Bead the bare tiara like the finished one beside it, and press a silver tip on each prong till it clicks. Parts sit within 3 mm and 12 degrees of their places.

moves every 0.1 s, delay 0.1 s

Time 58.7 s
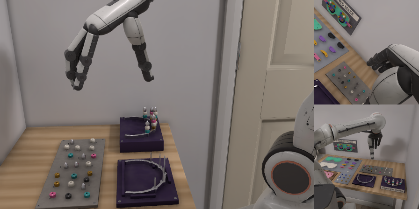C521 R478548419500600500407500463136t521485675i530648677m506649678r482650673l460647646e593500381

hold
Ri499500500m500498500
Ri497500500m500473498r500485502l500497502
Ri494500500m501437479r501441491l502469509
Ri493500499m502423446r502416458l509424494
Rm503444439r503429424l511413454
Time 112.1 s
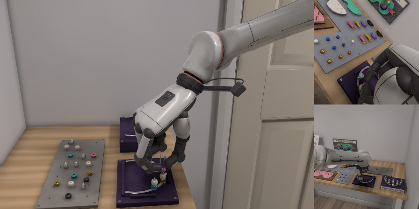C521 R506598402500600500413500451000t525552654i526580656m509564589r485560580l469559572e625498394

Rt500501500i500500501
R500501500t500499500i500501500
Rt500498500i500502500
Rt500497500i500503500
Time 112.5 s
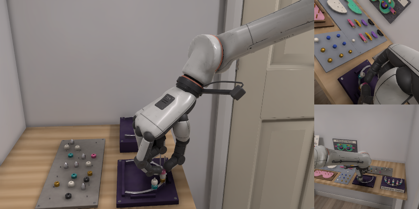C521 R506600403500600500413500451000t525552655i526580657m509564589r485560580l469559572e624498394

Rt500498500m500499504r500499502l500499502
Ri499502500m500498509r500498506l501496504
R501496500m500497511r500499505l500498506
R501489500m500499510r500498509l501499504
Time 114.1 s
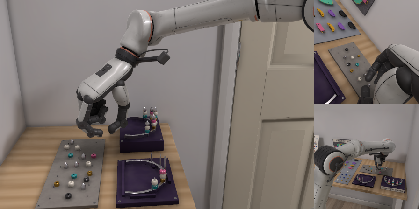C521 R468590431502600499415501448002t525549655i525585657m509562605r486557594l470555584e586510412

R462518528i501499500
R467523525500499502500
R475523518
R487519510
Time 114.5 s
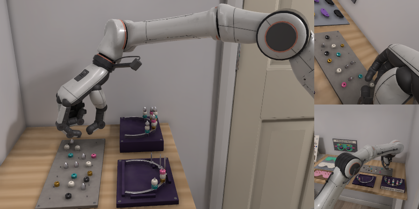C521 R452598443501600499416501446002t525549655i526584657m508562605r486557594l470555584e569525421

R496510503i499500500
R500503500
hold
hold
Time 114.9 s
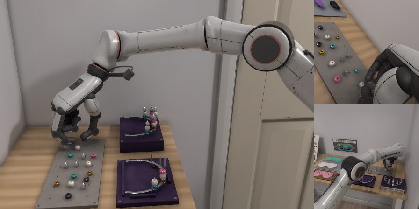C521 R448604446500600499416500446002t525549655i526584657m508562605r486557594l470555584e565530423

hold
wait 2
R502498499
hold
hold
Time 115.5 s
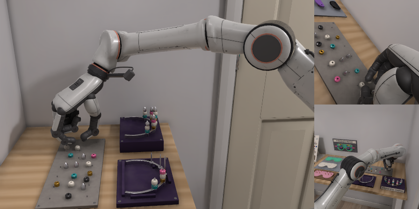C521 R448604446500600499416500446002t525549655i526584657m508562605r486557594l470555584e566529423

hold
R499503496
R498508494
R499509495i501500500
R500506498t500503500i501497500
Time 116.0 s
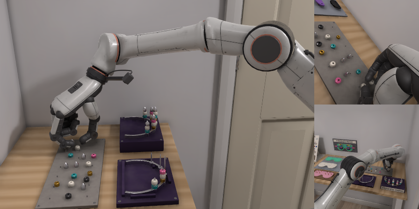C521 R447607445500600500416500446002t525549655i526584657m508562605r486557594l470555584e565529423

R501502499t500505500i501495500
R501501499i500495500
Rt500504500i500495500
Rt500500499i499498499
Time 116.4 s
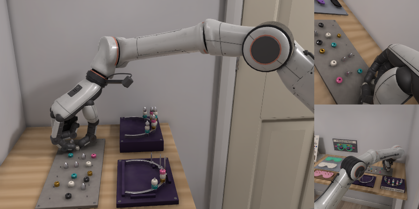C521 R447609445500600499416500446000t525553655i526581657m508562605r486557594l470555584e565530423

Rt500502498i500497497m500500498r500500498l500501499
Rt501504497i501495496m501500495r500500496l501500496
R501497500t501506497i501495497r500500496l501501496
R501491500m500500495r500500496l501501496
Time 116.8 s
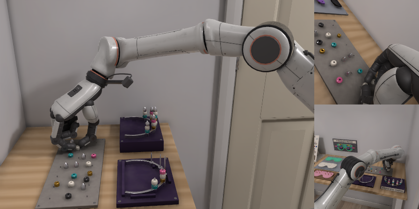C521 R447609445500600499416500446000t525552655i526580656m509562602r486557591l470556582e565530423

R503484499i501494498m500500496r500500496l501501496
R513477494m500500496r500501496
R524474487m500500496r500501496l500501497
R536475481m500500496r500501496l500501497
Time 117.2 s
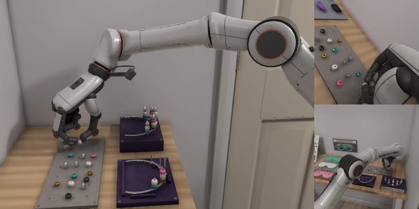C521 R450602443500600499416499446000t525552655i526580657m509562597r486557586l470557577e567527422

R544480476m500500496r500501496l500501497
R547484474m500500496r500501496l500501497
R548486473
R549488474500500498500m500501497r499502498l500501498
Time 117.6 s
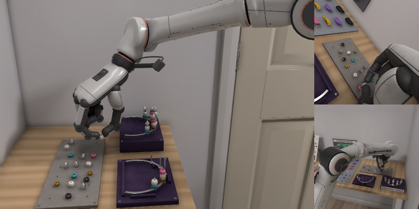C521 R468594433498600500415499447000t525552655i526580657m509562592r486558581l469558573e585511413

R550489473
R549491473
R550493473m500501499r500502499
R548495474
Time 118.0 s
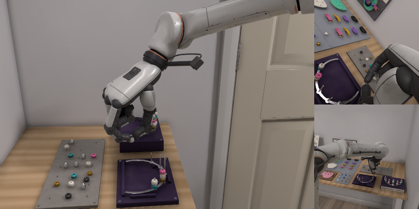C521 R490589421499600500415499447000t525552655i526580657m509563589r486560580l469559572e605501403

R543497476
R533500482
R520503489
R508503496
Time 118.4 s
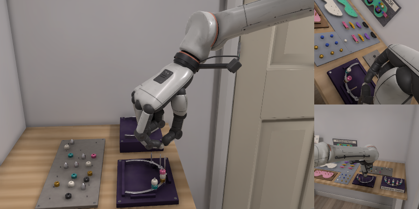C521 R506589412499600500415499447000t525552655i526580657m509564589r486561579l469559572e623498395

R502501499
hold
hold
hold
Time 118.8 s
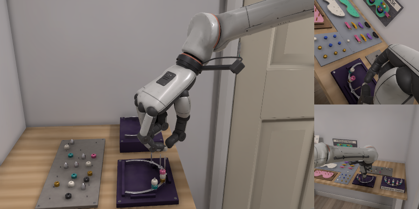C521 R507589411500600500415500447000t525552655i526580657m509564589r486561579l469559572e624498395

hold
R500500501
hold
R500500500
R500500500
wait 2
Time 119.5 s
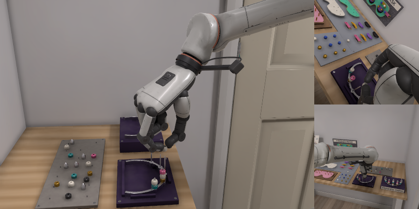C521 R507590411500600500415500447000t525552655i526580657m509564589r486561579l469559572e624498395

R500500499
R501502497
R501503496
R501504498
R501505499
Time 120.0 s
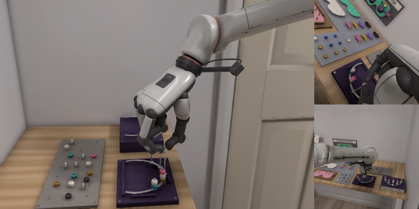C521 R507590410500600500415500447000t525552655i526580657m509564589r486561579l469559572e624498395

R501505500
R500505500
R500505501
R500505500
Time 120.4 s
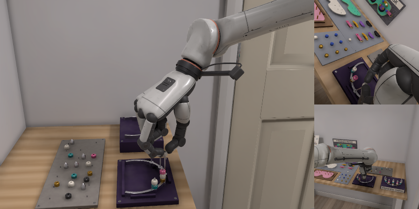C521 R507593410500600500415500447000t525552655i526580657m509564589r486561579l469559572e623498395

R500504500
R500504500
R500505500
R500505500
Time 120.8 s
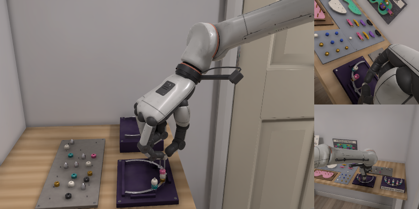C521 R507595410500600500415500447000t525552655i526579657m509564589r486561579l469559572e623498395

R500505500
R500505500
R500505500
R500505500
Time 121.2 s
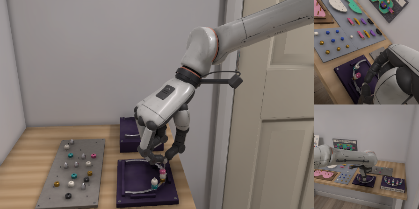C521 R507597411500600500415500447000t525552655i526579657m509564589r486561579l469559572e622498396

R500505500
R500505500
R500505500
R500505499
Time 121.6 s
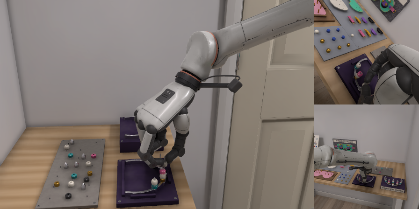C521 R507600411500600500415500447000t525552655i526579657m509564589r486561579l469559572e621498396

R500505499
R500505500
R500505500
R500505500
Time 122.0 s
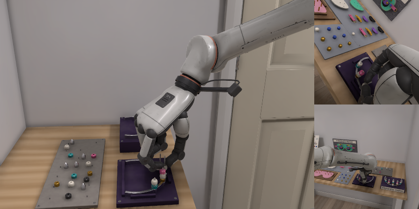C521 R507602410500600500415500447000t525551655i526579657m509564589r486561579l469559572e620498396

R500505500
R500504500t500504498i500497498
Rt500501500i500499500
R500501499t500499500i500501500
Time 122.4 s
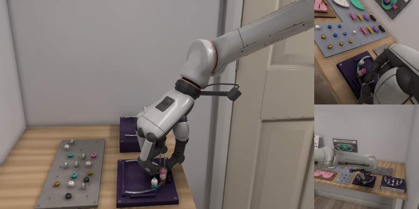C521 R507604411500600500415500447000t525552655i526579657m509564589r486561579l469559572e619498397

Rt500498500i500502500
Rt500497500i500503500
R501500500t500497500i500503500
Ri499504500m500499503r500499502l500499502
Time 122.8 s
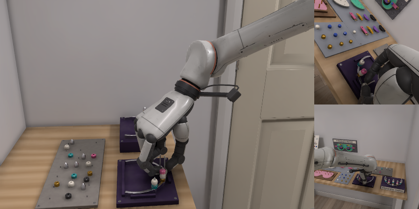C521 R507605410500600500415500447001t524550655i526581657m509564589r486561579l469559572e619498397

Rt500501500m500499508
R500499500t500501500m500499508r500497508l500499506
R500493500m500500509r500498505l502496506
R501485500i500499500m500500503r500498509l501498508
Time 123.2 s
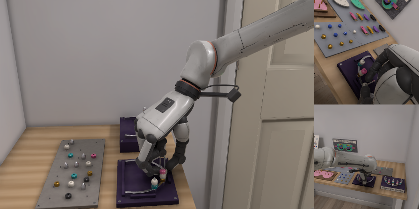C521 R507605410500600500415500447003t524549655i525585657m509563595r486560582l468558575e619498397

R501476500m500500503r500499507
R500470500m499500503r500499506l500501504
R493475501500504500500l501500502
R485485501500508500500m500500503l501500502
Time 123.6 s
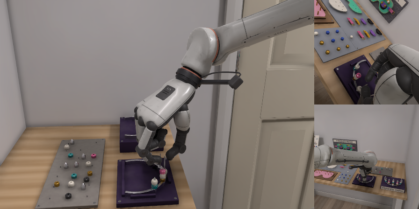C521 R507596410500600500415500447003t524549655i525584657m509562600r486557592l469556583e623498395

R476495502500513500500m500500503r500500501
R470500502500517500500m500500503l500500501
R467503503500519500500m500500503
R466505502501519501500
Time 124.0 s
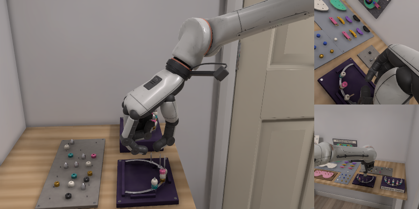C521 R497592411501600500407501463003t524549655i525584657m509562604r486557594l470556584e620498396

R466506502501519502500
R466507503501519502500
R466509503501519501500
R466511502501519502500
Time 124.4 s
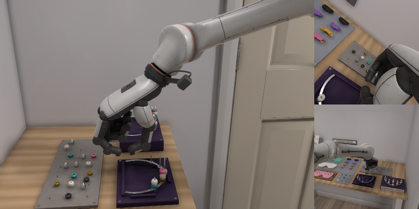C521 R482595413501600500400501491003t524549655i525584657m509562605r486557594l470556585e610499398

R467513502501519502500
R469514503501517502500
R476515502501513502500
R486514501501508501500
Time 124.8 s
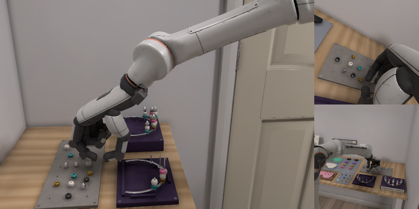C521 R468601414501600499402501519003t524549655i525584657m509562605r486557594l470556585e598502398

R494509500501504501500
R499503500
hold
hold
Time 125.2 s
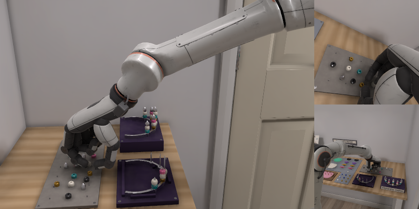C521 R464605414501600500404501527003t524549655i525584657m509562605r486557594l470556585e593504398

hold
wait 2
R502499500
hold
hold
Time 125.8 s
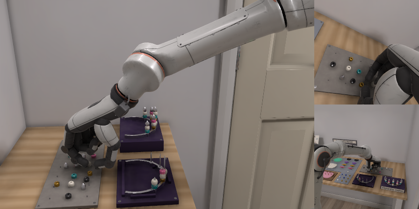C521 R464605415500600500404500527003t524549655i525584657m509562605r486557594l470556585e594504398

hold
R497505499
R494509498
R496510498
